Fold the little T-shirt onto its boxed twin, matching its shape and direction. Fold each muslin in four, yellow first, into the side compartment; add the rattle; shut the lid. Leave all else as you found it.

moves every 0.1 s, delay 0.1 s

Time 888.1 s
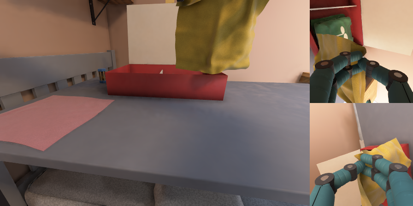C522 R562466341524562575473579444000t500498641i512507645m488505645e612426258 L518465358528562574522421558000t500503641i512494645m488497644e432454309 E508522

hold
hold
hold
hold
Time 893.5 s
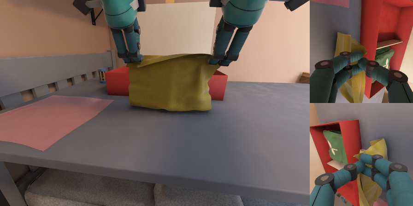C522 R532505326505578562484562423000t500498641i512506645m488505645e599437276 L486504335510578562512437577000t500503641i512494645m488497644e407471303 E508522

L499505495
R500502499499500501500 L500502498499500500500
hold
R500500500
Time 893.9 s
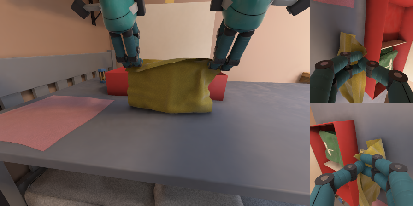C522 R532506325504579562483561423000t500498641i512506645m488505645e600438276 L486505334510579561512439578000t500503641i512494645m488497644e407471303 E508522

hold
hold
R500500499
R500503496499500500500 L499503497499500500500
R499506493498499500500 L498506493498500500500
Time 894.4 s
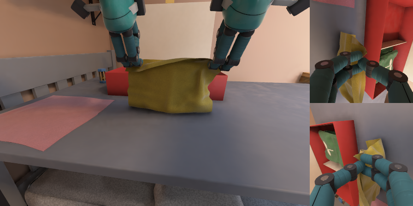C522 R532506325504579561483561423000t500498641i512506645m488505645e600438276 L486505334510579561512439578000t500503641i512494645m488497644e406471303 E508522

R499508491498499500500 L498508491497500501500
R499508490497500500500 L498508490497500501500
R499509488497500500500 L498509489497500500500
R498510488497500501500 L498510488497500500500
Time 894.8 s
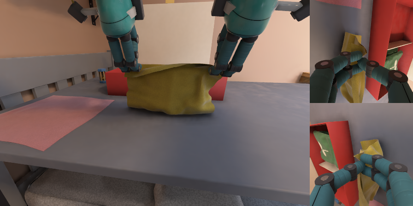C522 R532510320504581558484558420000t500498641i512506645m488505645e600440276 L485509329509582557513442581000t500503641i512494645m488497644e406473302 E508522

R498511487496500501500 L498511487496500501500
R498511486496499500500e500500501 L498511487496500501500
R499511486496499500500 L497511486496500501500
R498511485496500501500 L496512485496500501500e498503498
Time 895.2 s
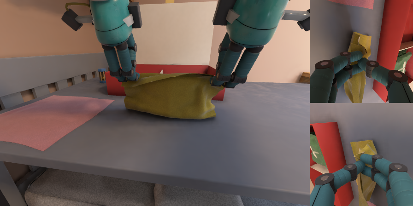C522 R531515314503584554484553417000t500498641i512506645m488505645e599441277 L484514323508585552513447584000t500503641i512494645m488497644e406476302 E508522

R498512484496500501500 L497512485496500501500e498502498
R498513484496499500500 L497512485496500500500
R499514484495500500500 L497513484495500501500
R498512484494500501500 L497512484494500501500
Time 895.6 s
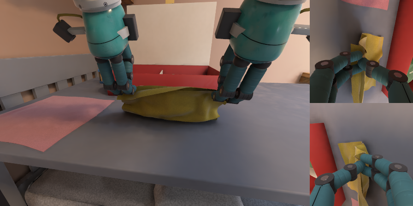C522 R531521311502587549484549414000t500498641i512506645m488505645e600444281 L484519320508587548514451586000t500503641i512494645m488497644e406478304 E508522

R498512484494500501500 L497512483494500501500
R498512483494499501500 L497512483494500501500
R498512483494499501500 L497512484494500501500
R498511485494500501500 L498512484494500501500
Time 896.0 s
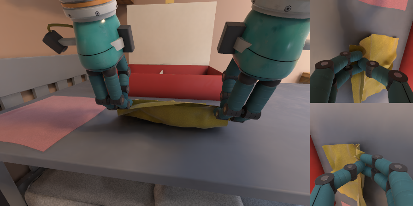C522 R530526303500591541484541410000t500497641i512506645m488505645e600447282 L483524313506591540514459590000t500503642i512494645m488497644e406482303 E508522

R498511486494500501500 L498511486494500501500
R498510486495500501500 L498510487494500501500
R498509487495499501500e500502501 L498508488494500501500
R498508489494499501500 L498507489495500501500
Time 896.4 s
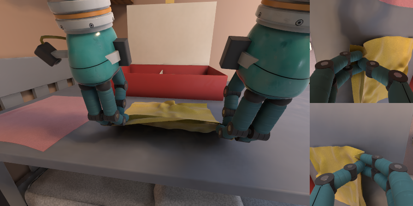C522 R529531297499594534483533407000t500497641i512506645m488505645e600449283 L482529306505595532515468593000t500503642i512494645m488497644e406484302 E508522

R498507491494500501500 L498507490495500501500
R499507491495500501500 L498508491495500501500
R499505492496499501500 L499506493495500501500
R499504493496500501500 L499504493496500501500
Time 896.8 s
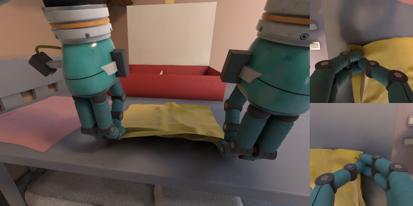C522 R529534292497597526484525405000t500497641i512506645m488505645e600451283 L481533302504597524516476596000t500503642i512494645m488497644e406486302 E508522

R500503496497500500500 L499502496498500500500
hold
hold
hold
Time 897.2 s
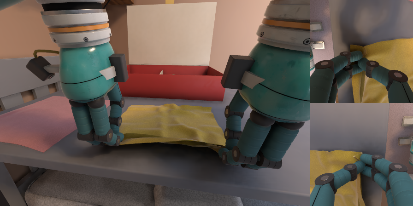C522 R529535291497597523484523404000t500497641i512506645m488505645e600452283 L481533301504597522516477596000t500503642i512494645m488497644e406487302 E508522

R500501501498500500500 L500502501497499501500
R500502501496500500500 L500503501495499501500
R500503501494500501500 L500504501493500501500
R500503500494500501500 L500505501492500501500
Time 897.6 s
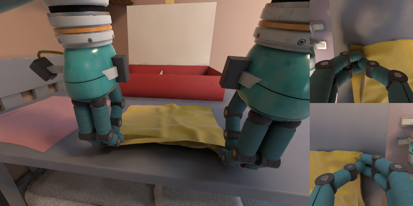C522 R528536291497598520484519403000t500497641i512506645m488505645e600452283 L481534301503598518515482597000t500503641i512494645m488497644e406487302 E508522

R501503500494500500500 L500505501492500501500
R500503500495500500500t500514493 L500503500494500501500
Rt500509496i500490495m500491495 L500502499t500491496i500510496m500507497
R500500498t500498501i500499499m500500499 L499501499499500500500t500502501i500501499m500498500
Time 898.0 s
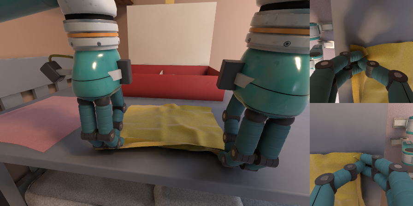C522 R528537291497599512484511402000t500497642i512506645m488505645e600453283 L481536301501600507515493599000t500503642i512494645m488497644e406488301 E508522

R500500498t500491504i500505501m500505501 L499500498t500510503i500495501m500492502
R500500498t500488504i500507501m500507501 Lt500512503i500493501m500490502
R500500498t500487504i500508502m500507501 L500500499t500513503i500491501m500490502
R500500498t500493501i500505501 L500500499t500507502i500494501
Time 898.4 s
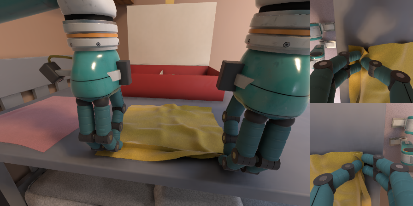C522 R529537291497599512484511402005t500489645i512511646m488511646e600453283 L481536300501600507515493599006t500512644i512489646m488490646e406488301 E508522

R499500498i500503500m500504500 L500500498t500504501i500496501m500495501
R499500498t500498500i500503500m500503500 L500500498t500503500i500496500m500495500
R500500498t500498500i500503500m500503500 L500500498t500503500m500496500
R500500498t500497500i500504500m500504500 L500500498t500503500i500497500m500496500
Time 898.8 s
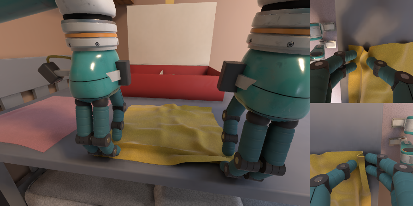C522 R528537290497599512484511402016t500483646i512516647m488516647e600453283 L480536299501600507515493599019t500519646i512483646m488482646e406488301 E508522

R500500498t500497500 L500500498t500503500i500496500m500497500
R499500498t500497500i500503500m500503500 Lt500504500i500496500m500496500
R500500498t500497500i500503500m500503500 L500500499t500504500i500496500
R500500497t500497500i500503500m500503500e500497500 L500500498m500497500
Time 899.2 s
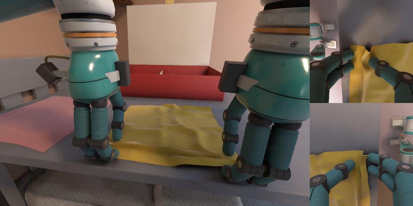C522 R528537289496599512484511402023t500479646i512520647m488520647e600453283 L480536299501600507515493599027t500523646i512479646m488479647e406488301 E508522

R499500495t500497500i500503500m500503500e499497501 L499498497
R498500492e497498502 L499496496e500495503
R498500490 L499494497
R499499489i500502500 L500492498
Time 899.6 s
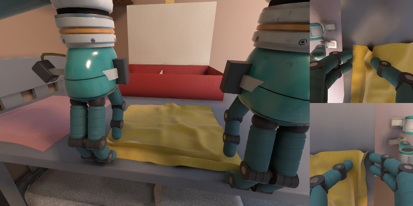C522 R526536284497599512484511402028t500477646i512522647m488522647e598451281 L479534295501600507515493599030t500524646i512477647m488477647e405486300 E508522

R499497490 L500491499
R499495493 L500490499
R499490495 L500489500
R499485496 L500489501
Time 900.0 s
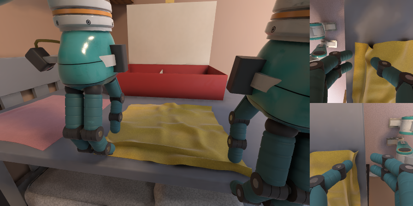C522 R526534280496599512484511402029t500476646i512523647m488523647e597450281 L479530294501600507515493599030t500524646i512477647m488477647e405483300 E508522

R500484498 L500489501
R500485500 L500489502
R500486502 L500490503e501490502
R500487504 L501490503e501486502
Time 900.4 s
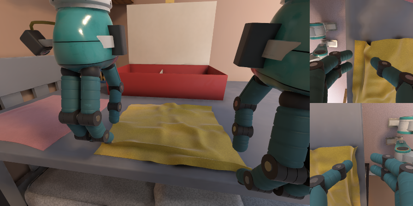C522 R526527279496599512484511402029t500476646i512523647m488523647e598445279 L479525295501600507515493599030t500524646i512477647m488477647e405480301 E508522

R501488505 L501491503e500485502
R501489506 L501492504e500487502
R501492506 L500494504e500492501
R501493506 L500494503
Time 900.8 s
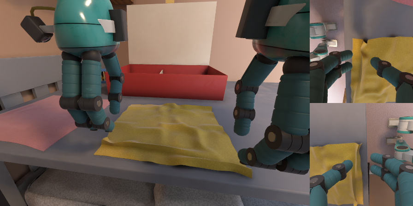C522 R526523281496599512483511402029t500476646i512523647m488523647e599443278 L479521296501600507515493599030t500524646i512477647m488477647e405475302 E508522

R501496504
hold
hold
R499500501499495500500 L501499505500504500500
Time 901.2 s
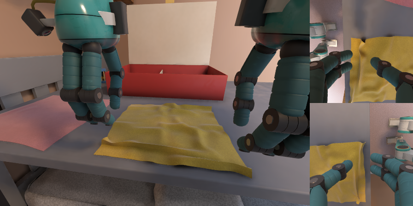C522 R526521283496599512483511402029t500476646i512523647m488523647e600442277 L479520297501600507515493599030t500524646i512477647m488477647e405474302 E508522

R497500502499491499500 L503499510499508501500
R496500503499490499500 L503498513499510501500
R496500504498489499500e496497502 L503499513499511500500
R496500504498488499500 L503499514499512500500
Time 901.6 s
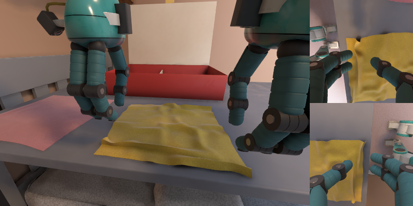C522 R525521284496599510496510401029t500476646i512523647m488523647e599442278 L480520301501600506527494596030t500524646i512477647m488477647e406474302 E508522

R495500504499487499500 L504499514499513501500
R494500503498487499500 L504499515500514501500
R494500504498486498500 L504499515500514500500
R494500505498485498500 L504499516499514500500
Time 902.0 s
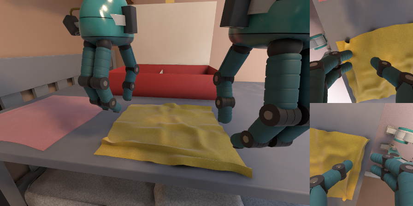C522 R523521285497600506515507401029t500476646i512523647m488523647e596442280 L482519307501600504545496589030t500524646i512477647m488477647e408473303 E508522

R493500504498485499500 L505500516499515501500
R493500504498485499500 L505500516499515501500
R492500504499484499500 L505500517499516501500
R491500503499484499500 L505500517499516500500
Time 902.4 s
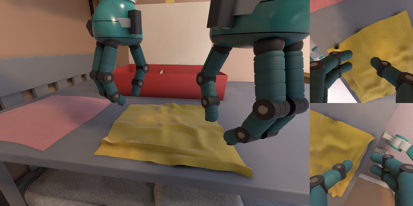C522 R520521287498600503538503407029t500476646i512523647m488523647e593444282 L484519314501600502564498577030t500524646i512477647m488477647e411473304 E508522

R491500504498484498500 L505500516499516500500
R491500503498484498500e488499506 L505500516500516501500
R491501502499483499500e489499505 L506501516500517501500
R491502503500483500500 L507502515500517500500
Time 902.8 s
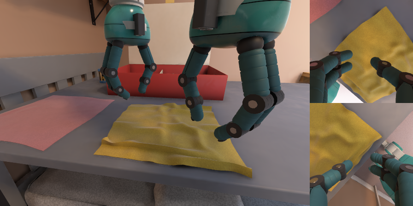C522 R516521288500600500559500419029t500476646i512523647m488523647e588444285 L486519321500600500581500559030t500524646i512477647m488477647e415473306 E508522

R490503503500483500500 L508503515500517500500
R490504503500484500500 L510504514500516500500
R489505502500484500500 L512506513500516500500
R489506502500484500500 L513507512501516499500
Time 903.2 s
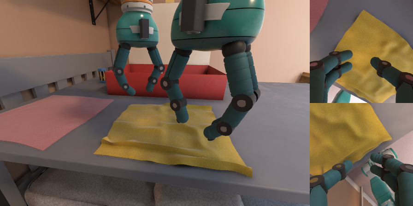C522 R512522290500600500577500436029t500476646i512523647m488523647e583446287 L490520328499600499593501537030t500524646i512477647m488477647e421473307 E508522

R489507503500485500500 L514507512501516499500
R490507503500485501500 L514508511500515500500
R490508502500486501500 L514509510500514500500
R490508502500487500500 L514509509501513500500
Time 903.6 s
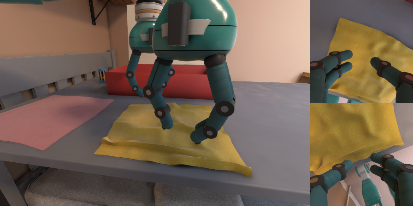C522 R507525291500600500590500456029t500476646i512523647m488523647e579449289 L496523333499600499599501515030t500524646i512477647m488477647e427474309 E508522

R490508502500487500500 L514508508501513500500
R490507503500487500500 L514508507500513500500
R491507502500488500500 L513508507500512499500
R492507502500489500500e492501502 L512508507500511499500
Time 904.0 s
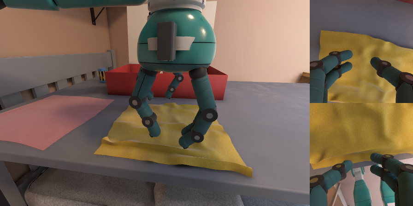C522 R503529292500600499597499474029t500476646i512523647m488523647e574452291 L502527336499600499600501495030t500524646i512477647m488477647e434475309 E508522

R492506501500491501500 L511508506500509500500
R495503501500495501500 L507505503501505500500
R498502500500498500500
hold
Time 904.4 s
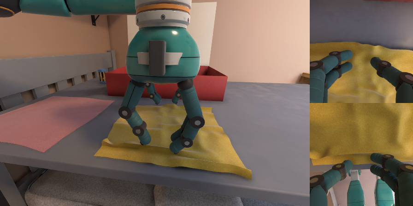C522 R502532295500600499599500485029t500476646i512523647m488523647e573454294 L507531340500600500599500485030t500524646i512477647m488477647e439477311 E508522

L500499500500500500500
hold
R501501500 L500500500
R501503500 L500502500
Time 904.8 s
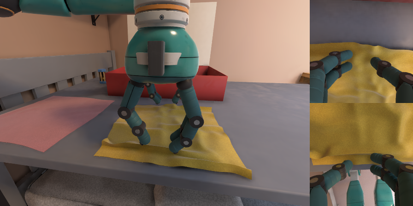C522 R502532295500600500599500485029t500476646i512523647m488523647e573454294 L507531340500600500599500484030t500524646i512477647m488477647e439477311 E508522

R501505500 L500505500
R501507501 L501507500
R502508501 L501507500
R502508501501500501500 L501507500
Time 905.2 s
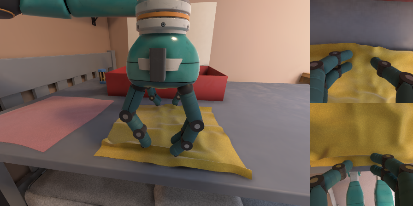C522 R502534295500600500599500485029t500476646i512523647m488523647e574455294 L507533340500600500599500485030t500524646i512477647m488477647e439478311 E508522

R502507500 L501506500
R501504500500501500500
L500501500
hold
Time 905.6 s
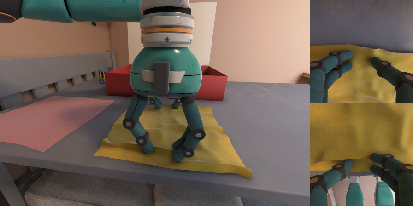C522 R503537295500600500599500484029t500476646i512523647m488523647e574456294 L508535341500600500599500485030t500524646i512477647m488477647e439479311 E508522

hold
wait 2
R499499500
hold
hold
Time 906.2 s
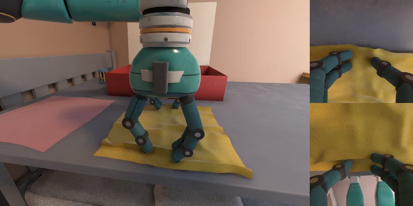C522 R503537295500600500599500484029t500476646i512523647m488523647e574456294 L508535340500600500599500485030t500524646i512477647m488477647e439479311 E508522

hold
R500501500 L500501500
R500502500 L500502500
R500503500 L500503500
R500503500 L500504500
R500504500 L500504500
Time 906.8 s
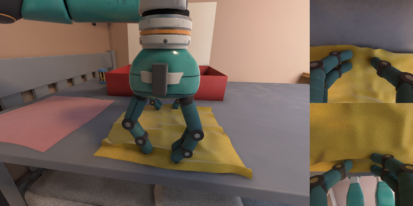C522 R503537295500600500599500484029t500476646i512523647m488523647e574457294 L508536341500600500599500485030t500524646i512477647m488477647e439479311 E508522

R500504500 L500504500
R500504500
Rt500499500 L499505500499500500500
hold
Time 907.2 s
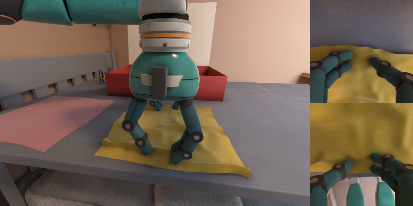C522 R502538295500600500599500484029t500477646i512523646m488523646e574457294 L508536341500600500599500485030t500524645i512477646m488477646e439480311 E508522

L500504500
Rt500502499i500499500m500499500 Lt500497499i500501500m500502500
Rt500506498i500496499m500496499 Lt500492498i500505499m500505499
R499503501t500512496i500491498m500491498 L501504500t500485495i500511497m500511497
R498503501t500518493i500486496m500486496 L502503499t500479492i500516495m500516495
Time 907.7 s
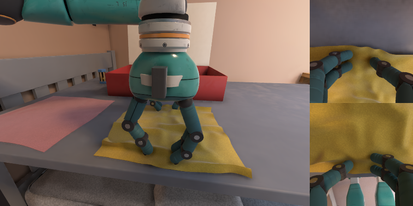C522 R503538295500600500599500484024t500480644i512521646m488521646e573457294 L508536341500600500599500485023t500520644i512479645m488479646e440480311 E508522

Rt500519492i500485495m500485495 L502502499t500482492i500515495m500515495
R498502500t500513495i500488496m500489496 L502502500t500490496i500510497m500510497
Rt500506499i500493499m500494499 Lt500498501i500504500m500504500
R498502500t500500502i500499501m500498501 L501502499t500502503i500500502m500500502
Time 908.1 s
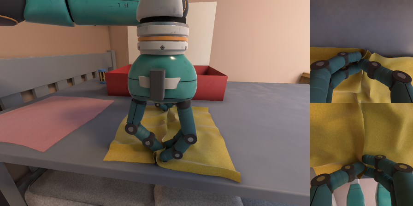C522 R502539296500600500599500484000t500497638i512508642m488509642e573458294 L509537340500600499599500485000t500504638i512492642m488492642e440480311 E508522

R498503500t500499502i500499501 L501503499t500503503
R499504500t500498503i500500501m500499501 L502505499t500504503i500499502m500499502
R499504500t500498502m500500501 Li500498502
R498504500t500498502i500501501 L502504500t500504502m500497502
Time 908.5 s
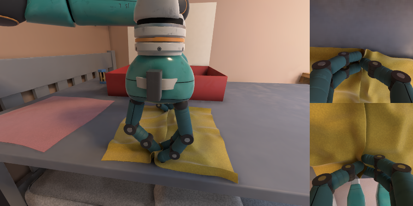C522 R501539296500600500599500484000t500495641i512508643m488509643e572458295 L509537340500600500599500485000t500507642i512492643m488492644e441480311 E508522

Rt500501500i500499500m500498500 Lt500500501i500500501m500500501
R498503500i500499501m500498501 L502504499i500500501
Rt500506498i500495499m500494499 L502504499t500495499i500503500m500504500
R499503501t500509496i500492498m500492498 L502504500t500492496i500506498m500507498
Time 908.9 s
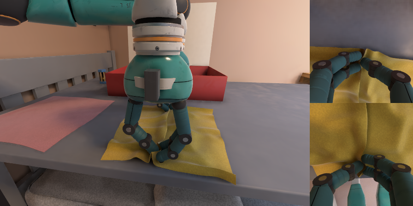C522 R500539296500600500599500484000t500495642i512508644m488508644e571458295 L510537340500600500599500485000t500506642i512493644m488493644e441480311 E508522

R498503501t500513493i500489496m500489496 L502504500t500488494i500509496m500510496
Rt500513493m500488496 Lt500489495i500509497m500509497
R498503500t500514492i500489495m500488495 L502503499t500486493i500511496m500511496
Ri500489495 L502503499t500486492m500512495
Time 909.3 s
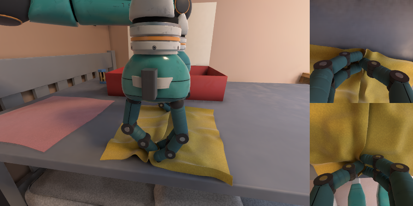C522 R500538296500600500599500484000t500496642i512507644m488507644e571458295 L510537340500600500599500485000t500505642i512494644m488494644e442480311 E508522

R499503501m500487495 Lt500485492i500512495
L501504500i500512495m500512495
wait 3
L501503500t500485491m500513494
hold
hold
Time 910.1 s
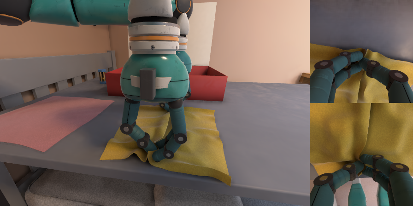C522 R500538296500600500599500484000t500496642i512506644m488507644e571458295 L511537340500600500599500485000t500504642i512494644m488494644e442480311 E508522

L500503500
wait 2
R500500500 L499500501
R501496501 L499496501
R502492501t500514492i500489495 L499491502
R502489501t500515492 L499488502i500512494
R502487501 L498487502
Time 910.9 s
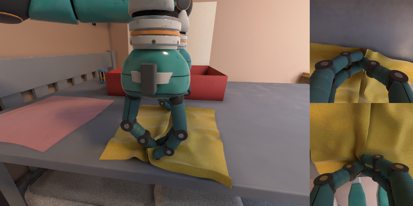C522 R500535296500600500599500484000t500496642i512506644m488506644e572456294 L510533341500600500599500485000t500504642i512495644m488494644e442478311 E508522

R502487501500499500500i500488495 L498487503
R501486501 L498486503500501499500
R501485501m500487494 L499485503
R502485501 L499484504501500501500
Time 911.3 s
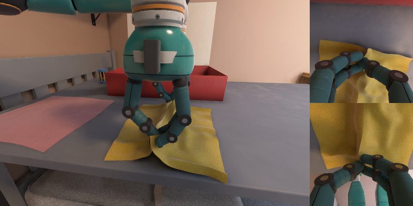C522 R501530296499600500599501485000t500496642i512506644m488507645e573453294 L509528342501600500599499484000t500504642i512495644m488494644e441475312 E508522

R502484502500500501500 L499485504
R501484502 L499485503501500502500
R501484503500500502500 L499483504
R501484503 L500483504501500502500
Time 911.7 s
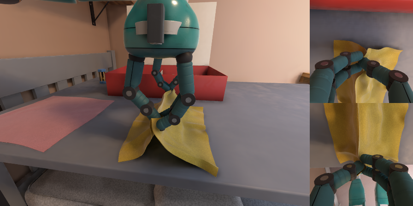C522 R501522297498600500599502485000t500496642i512506644m488507645e575449293 L509520343499600501599502484000t500504642i512495644m488494644e442471312 E508522

R502484502500500501500 L500484504
R502484502500500501500 L500485503501500501500
R501485503500500502500 L499485504501500501500
R501486503 L499485504501500502500
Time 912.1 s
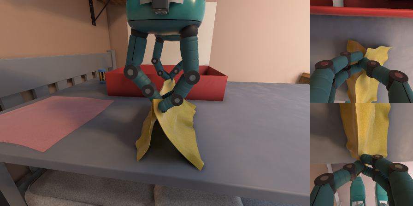C522 R502516298496600501599504485000t500496642i512506644m488507645e578446291 L509514345497600503599504484000t500504642i512495644m488494644e444466312 E508522

R501487503500500501500 L500487503
R501487503 L501488503
R501489502500500501500 L500489503500500501500
R500491502500500501500 L500489503
